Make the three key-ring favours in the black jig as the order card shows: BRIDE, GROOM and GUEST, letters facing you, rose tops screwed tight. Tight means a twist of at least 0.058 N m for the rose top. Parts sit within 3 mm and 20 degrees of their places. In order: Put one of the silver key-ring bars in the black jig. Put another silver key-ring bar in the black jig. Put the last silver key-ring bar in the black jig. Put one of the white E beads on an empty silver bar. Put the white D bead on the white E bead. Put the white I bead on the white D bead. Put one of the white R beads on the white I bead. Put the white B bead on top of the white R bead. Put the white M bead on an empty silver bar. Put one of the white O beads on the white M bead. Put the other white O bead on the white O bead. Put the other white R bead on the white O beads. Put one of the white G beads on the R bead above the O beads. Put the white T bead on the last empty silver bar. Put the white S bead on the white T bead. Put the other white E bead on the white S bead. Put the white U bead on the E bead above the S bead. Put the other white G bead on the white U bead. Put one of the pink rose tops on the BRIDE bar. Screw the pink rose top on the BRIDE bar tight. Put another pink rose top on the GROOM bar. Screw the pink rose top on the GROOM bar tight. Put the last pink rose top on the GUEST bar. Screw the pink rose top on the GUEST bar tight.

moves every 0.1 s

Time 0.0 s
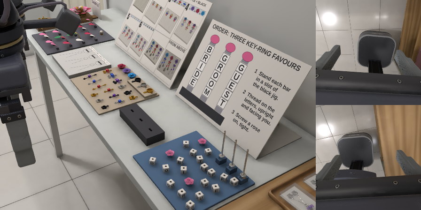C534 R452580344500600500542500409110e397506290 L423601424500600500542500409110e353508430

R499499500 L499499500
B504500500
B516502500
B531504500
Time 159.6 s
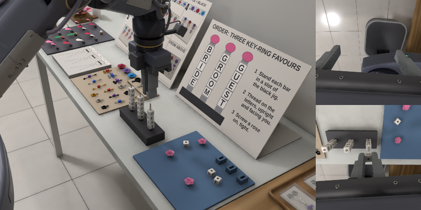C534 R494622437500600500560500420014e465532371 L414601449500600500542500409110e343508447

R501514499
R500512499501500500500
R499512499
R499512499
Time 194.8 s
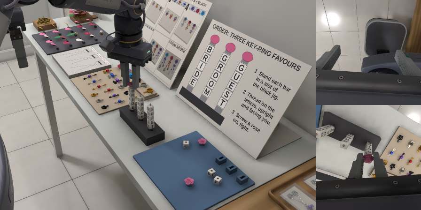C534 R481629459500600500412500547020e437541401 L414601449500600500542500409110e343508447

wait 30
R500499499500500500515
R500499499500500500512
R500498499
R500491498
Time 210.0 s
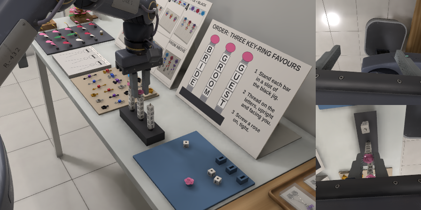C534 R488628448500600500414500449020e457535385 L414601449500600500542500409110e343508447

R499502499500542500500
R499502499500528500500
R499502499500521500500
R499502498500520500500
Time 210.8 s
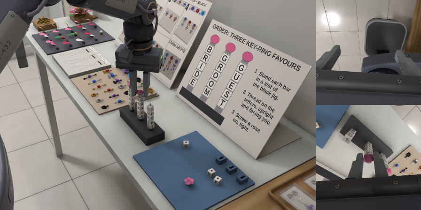C534 R488628448500600501403500524020e452534388 L414601449500600500542500409110e343508447

R498502499499511500500
R499502498500511500500e493500505
R499502498500511501500
R499502498500510501515e491501507
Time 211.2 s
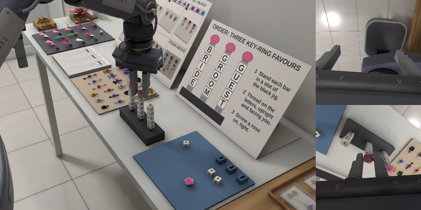C534 R488628448500600500408500540020e449534389 L414601449500600500542500409110e343508447

R499502499500506500510
R498501499
hold
hold
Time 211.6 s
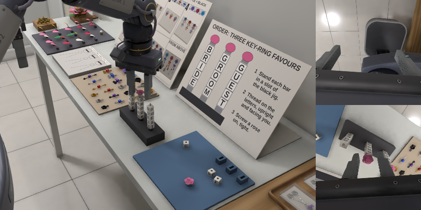C534 R487629448500600500409500542035e447534391 L414601449500600500542500409110e343508447

hold
hold
R500499499500500500505
hold
hold
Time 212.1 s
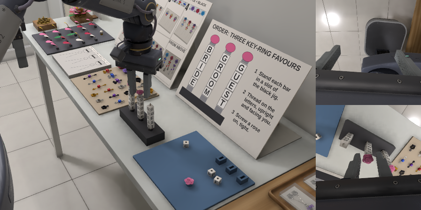C534 R487629448500600500409500542030e447534391 L414601449500600500542500409110e343508447

hold
hold
R499500498500486500500
R499500498500470500500
R500499499500456500500
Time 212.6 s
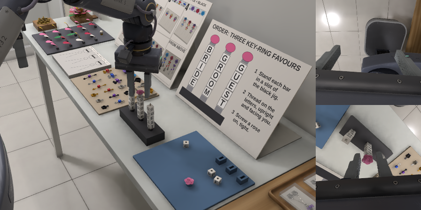C534 R487629448500600500402500522030e449534390 L414601449500600500542500409110e343508447

R500499499500448500500
R500499498500445500500
R500499498500445500500
R500499499500444500500
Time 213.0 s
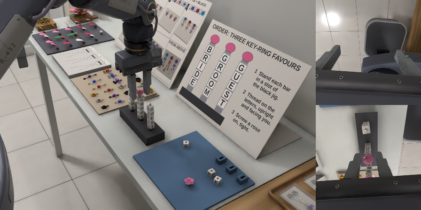C534 R487629448500600500423500436031e454535386 L414601449500600500542500409110e343508447

R500499499500442500500
R500499499500444500500
R500499499500444500500
R499499499500443501500
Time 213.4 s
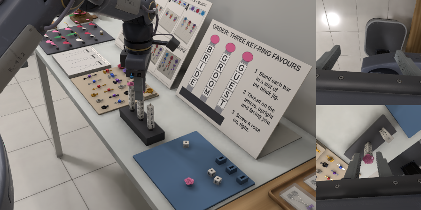C534 R488629448500600500497500400030e460536383 L414601449500600500542500409110e343508447

R499499498500445501500
R500499498500444500500
R500499499500444500500
R499500499500444500500
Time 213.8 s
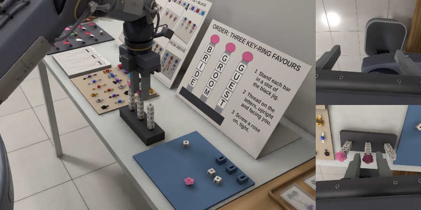C534 R488629448500600500573500432030e465538380 L414601449500600500542500409110e343508447

R499500499500444500500
R499499499500443500500
R500499499501444500500
R500499499501443500500e513510492
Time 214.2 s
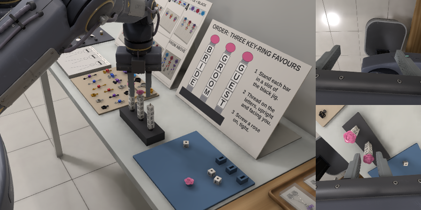C534 R488629448500600500600500498031e469541377 L414601449500600500542500409110e343508447

R500499498500443500500
R499499499500443500500
R499499499500443500500
R499499499500443499500
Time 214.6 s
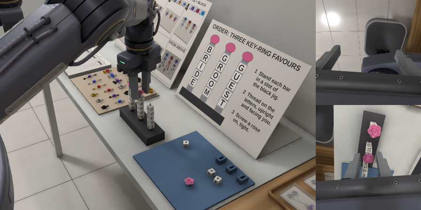C534 R488628448500600500559500581031e474545375 L414601449500600500542500409110e343508447

R499499499500442499500
R499500499500443500500
R500500499500443500500
R500499499500444500500e509511495
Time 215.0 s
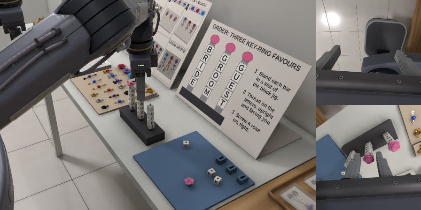C534 R488629448500600500478500597031e477548373 L414601449500600500542500409110e343508447

R499498499500445500500
R499499499500444500500
R499500499500445500500
R500499499500453500500
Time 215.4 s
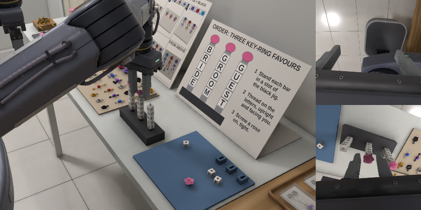C534 R488628448500600500414500551030e480552372 L414601449500600500542500409110e343508447

R500499499500466500470
R499500499501481500500
R499500499
hold
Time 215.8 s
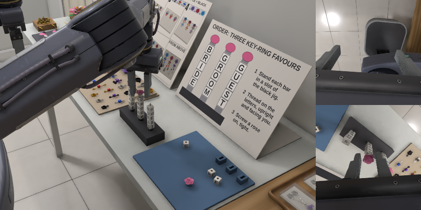C534 R488628448500600500404500528022e481553371 L414601449500600500542500409110e343508447

hold
hold
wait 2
R499499499500515500500e500501501
R499499499500531500500
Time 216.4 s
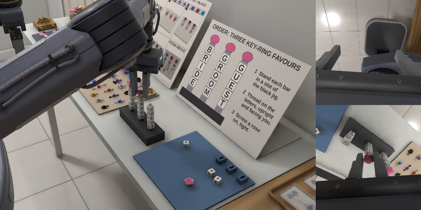C534 R488628448500600500407500537020e481553371 L414601449500600500542500409110e343508447

R499499499500543500500
R499499499500552500500
R500499499500557500500
R500499499500557500500
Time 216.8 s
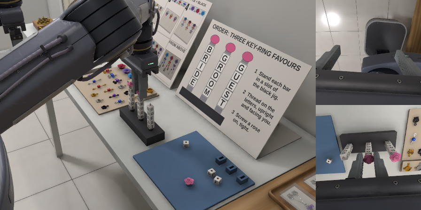C534 R488628448500600500456500590020e478550373 L414601449500600500542500409110e343508447

R499499499500558500500e495494503
R499499499500558500500
R500499499500557500500
R500499499500557500500
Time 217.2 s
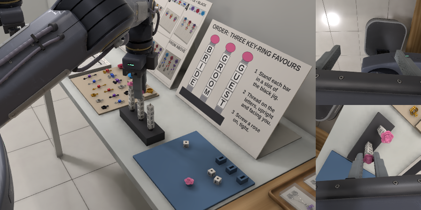C534 R488628448500600500539500592020e475546374 L414601449500600500542500409110e343508447

R500499499500557500500
R499499499500557500500
R499499499500556500500
R499499499500556500500
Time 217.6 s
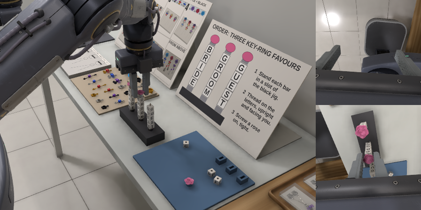C534 R488629448500600500595500532020e471543376 L414601449500600500542500409110e343508447

R500499499500558500500
R500499499500557500500e492495504
R499499499500557500500
R499499499500558500500
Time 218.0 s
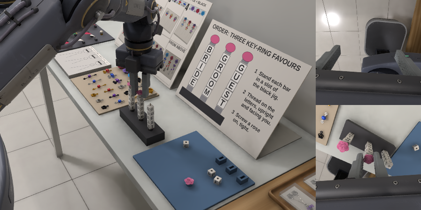C534 R488629448500600500591500458020e467540379 L414601449500600500542500409110e343508447

R499499499500557500500
R499499498500557500500
R500499498500557500500
R500499499500556500500
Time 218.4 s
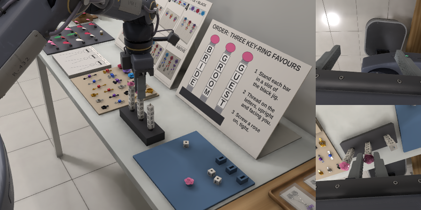C534 R488629448500600500517500401020e461537382 L414601449500600500542500409110e343508447

R499499499500556500500
R499499499500557500500
R499499498500557500500e489497507
R499499499500555500500
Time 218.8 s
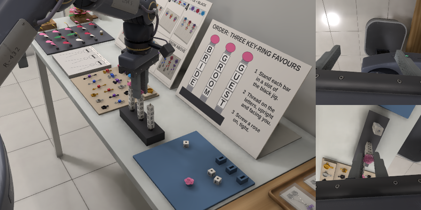C534 R488629448500600500437500423020e456535385 L414601449500600500542500409110e343508447

R499499499500541500500
R499499499500527500500
R499499498500520500500
R500499498500518500500
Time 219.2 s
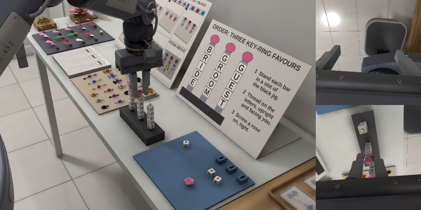C534 R488629448500600500409500458020e452534387 L414601449500600500542500409110e343508447

R500499498500518500500
R499499499500519500500
R499499499500519500500
R499499499500518500500
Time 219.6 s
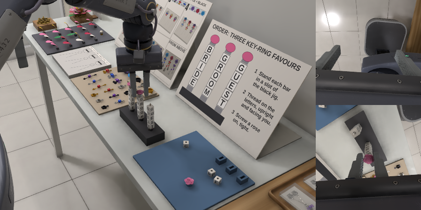C534 R488629448501600500401501488020e450534389 L414601449500600500542500409110e343508447

R500499499500518501500
R500499499500519500500
R499499499500519500500
R499499498500518500500
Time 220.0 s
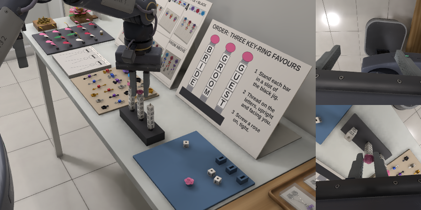C534 R488629448500600500401500517020e448534390 L414601449500600500542500409110e343508447

R499499498500515500500
R499500499500512500500
R499500499500510500500
R500499499500510500500
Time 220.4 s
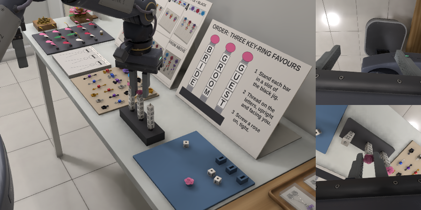C534 R488629448500600500407500536020e447535391 L414601449500600500542500409110e343508447

R500499499501510500500
R500499499501510500514e494501504
R499499499500506500510
R499499499e494501504
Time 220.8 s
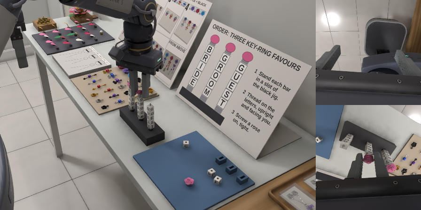C534 R488629448500600500412500547022e444535393 L414601449500600500542500409110e343508447

Re496500503
hold
hold
hold
hold
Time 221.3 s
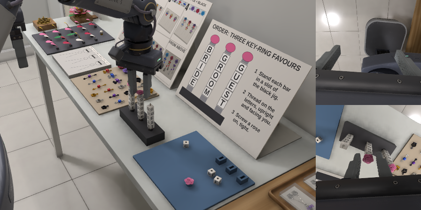C534 R488629448500600500412500548030e443535393 L414601449500600500542500409110e343508447

R500499499500485500500
R500499499500469500500
R500499498501456500500
R500499498501448500500
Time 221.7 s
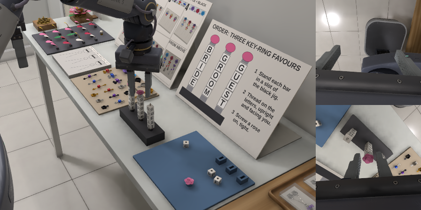C534 R488629448500600500402500519030e446534391 L414601449500600500542500409110e343508447

R499498499500444500500
R499499499500442500500
R500499499500444500500
R500499499500444500500
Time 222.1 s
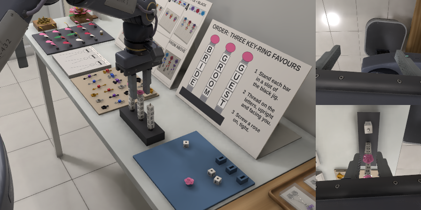C534 R488629448500600500420500440030e452534388 L414601449500600500542500409110e343508447

R500499499500443500500
R500499498500442500500
R500499498500444500500
R499499499500444500500
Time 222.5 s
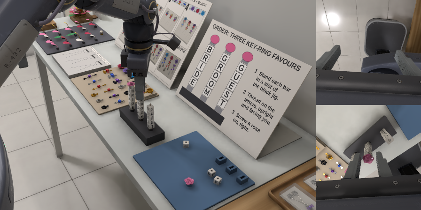C534 R488628448500600500503500400030e458535384 L414601449500600500542500409110e343508447

R499500499500443500500
R499500499500443500500
R499500499500443500500
R500499499500442500500
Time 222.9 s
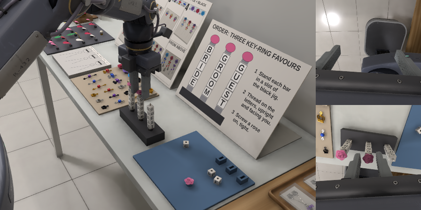C534 R488629448500600500571500429030e463537381 L414601449500600500542500409110e343508447

R500499498500443500500
R499499498500442500500e514509492
R499499499500443500500
R500499499500443500500
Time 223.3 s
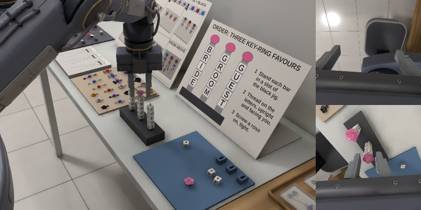C534 R488628448500600500598500518030e469541378 L414601449500600500542500409110e343508447

R500499499500443500500
R499500499501444500500
R499500499501444500500
R499499499500443500500
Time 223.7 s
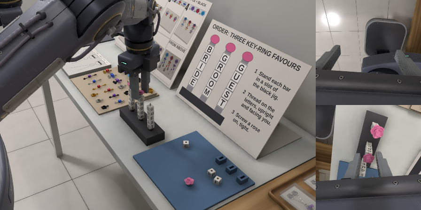C534 R488628448500600500561500580030e473544375 L414601449500600500542500409110e343508447

R499499499500442499500
R499499499500444499500
R500499499500444500500
R500499499500443500500e510512495
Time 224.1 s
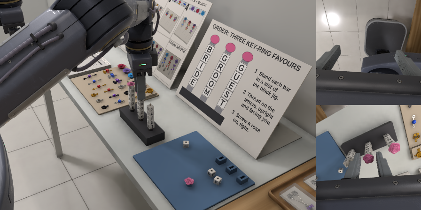C534 R488628448500600500469500595030e476547374 L414601449500600500542500409110e343508447

R499500499500442500500
R499500499500444500500
R500499499500453500500
R499499499500466500470
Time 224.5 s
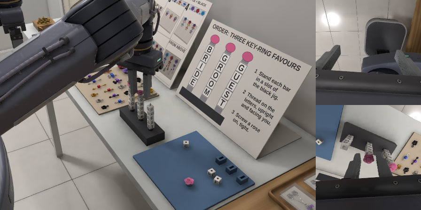C534 R488628448500600500410500544030e479551372 L414601449500600500542500409110e343508447

R499499499500481500500
hold
hold
hold
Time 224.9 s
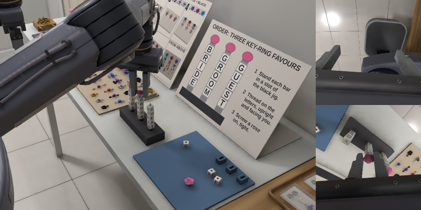C534 R488628448500600500404500529020e479552372 L414601449500600500542500409110e343508447

hold
hold
hold
R500499499501515500500
R500499499501531500500
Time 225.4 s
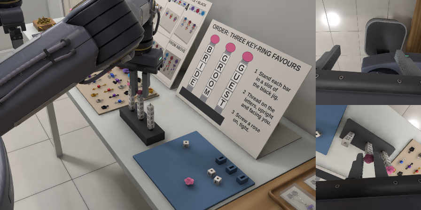C534 R488628448500600500410500543020e479552372 L414601449500600500542500409110e343508447

R500499499500543500500
R499499499500552500500
R499499499500556500500e495494503
R500499499500558500500
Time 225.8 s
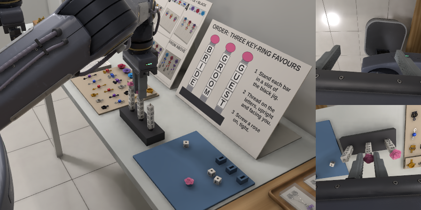C534 R488628448500600500465500594020e477548373 L414601449500600500542500409110e343508447

R500499499500558500500
R500499499500558500500
R500500499500558499500
R499499499500556499500
